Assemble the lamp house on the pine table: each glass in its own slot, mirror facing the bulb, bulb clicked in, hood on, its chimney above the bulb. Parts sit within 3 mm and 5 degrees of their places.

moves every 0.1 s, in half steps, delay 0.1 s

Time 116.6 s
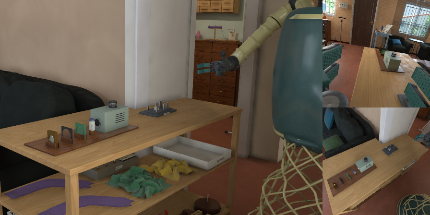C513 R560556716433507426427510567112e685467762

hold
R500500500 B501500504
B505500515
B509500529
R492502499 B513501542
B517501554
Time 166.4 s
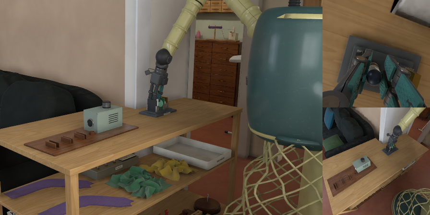C513 R493598730481597514557499582023e568441739

hold
R500502500
R500506500
R500508500
R498510500
hold
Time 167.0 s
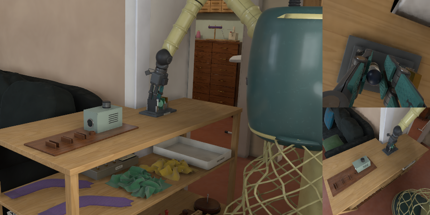C513 R493599730481597514557499582023e567441739

hold
R500502502
R498496500e499494492
hold
R500494500
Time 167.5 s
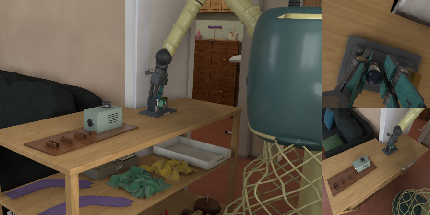C513 R493599730481597514557499582023e567441738

hold
hold
R498494500502500500515
R498494500502500500506
R500496500500500500500
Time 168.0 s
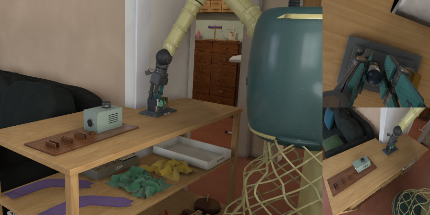C513 R493598730481597515557499582030e567440738

R502500500
hold
hold
hold
R500478498
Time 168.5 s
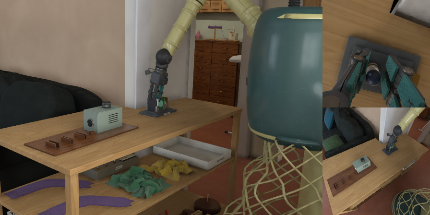C513 R493598730481597514557499582030e567440739

R498454496
R492430485500494500500
R481420470502486500536
R466430448502466502500
R456448430502446504500
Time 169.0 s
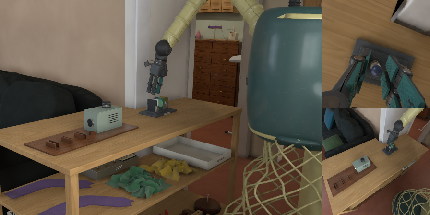C513 R490583726479597514550499586033e578435740

R449464421501436506500
R444472417501430506500
R442480412499430506500
R442486410499430506500
R444492413497428508500
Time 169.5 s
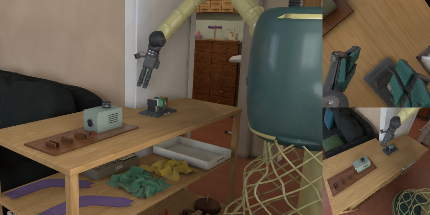C513 R475574703470596498491499600066e575444747

R444494411495428507500
R444498411495430505500
R442500410495428505500e443576519
R442502410493428505500e438582513
R444504411491430505500e433584504
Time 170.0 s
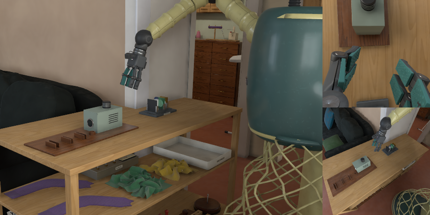C513 R462572682473594479435499576066e565459753

R446508411491430505500
R446510411492432503500
R448512413494440501500
R451512420494452501500
R461510437496472502500
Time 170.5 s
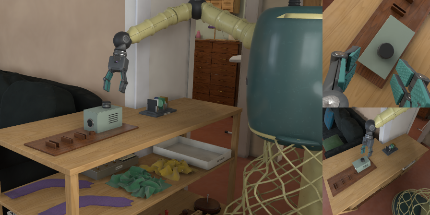C513 R446574656493591460402501519066e540483745

R473508456498488502500
R487504476
hold
hold
hold
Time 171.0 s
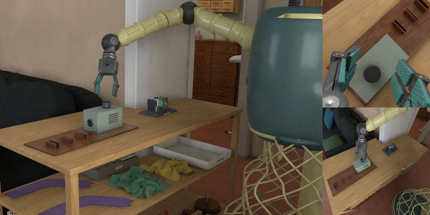C513 R441576648496591458400500509066e535485741

hold
hold
R502500502
R502500504
hold
hold
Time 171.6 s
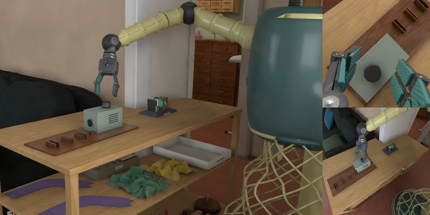C513 R441576648496591458400500510066e535485741

hold
R498516498
R498534498
R500542498
R500536500e494510497
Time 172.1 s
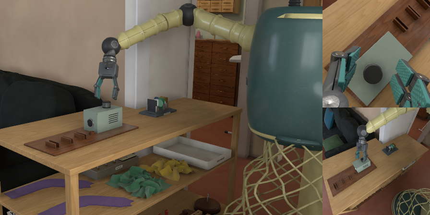C513 R440582648496591458400500510066e534488741

R500532500
R500528498
R500516498
R500504500
hold
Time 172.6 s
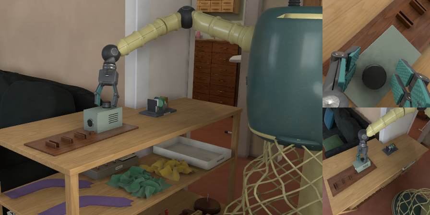C513 R440588648496591458400500510066e532491740

hold
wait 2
R500498498
R500498496
hold
hold
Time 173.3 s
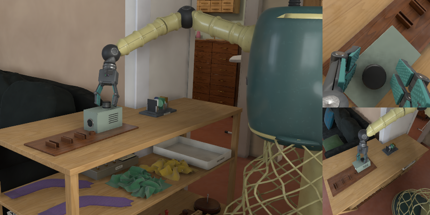C513 R441588648496591458400500510066e532490740

hold
R500500500500502500460
R500500500500502500460
R500498500500500500460
R500498498500500500474
R500500498
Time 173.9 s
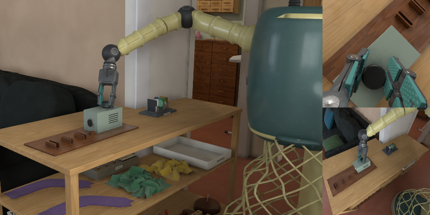C513 R441588648496591458401500510037e532490740

hold
R500486500
R500464500
R507438505
R520420517500504500500
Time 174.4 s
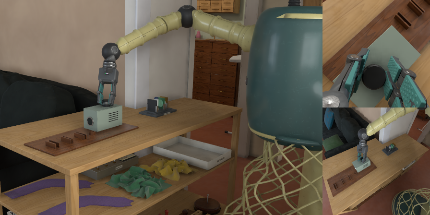C513 R440584648496591458401500511037e533489740

R536424533500522500500
R549446548500548500500e576426539
R554464553500564500500e583414532
R554472551500570500500e579406515
R553478549500572500500e571396492
